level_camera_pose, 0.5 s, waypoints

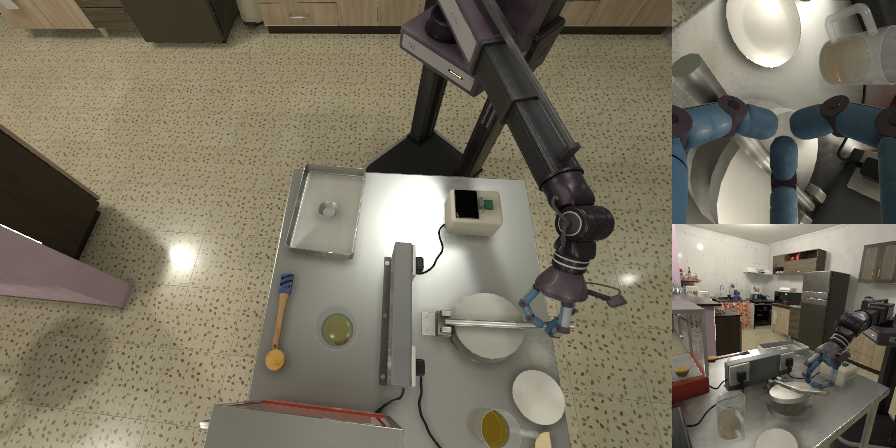R 404 776 116, -13 71 -69, -92 -35 -19, 10, tips 0 -13 132, 11 6 133, -11 7 132. Camera 922, -6 89 45, 100 7 0
R601694279487571431408465481010t500500500i500500500m500500500

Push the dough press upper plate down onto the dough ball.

R603699279489580441407470477010t500500501i501500500
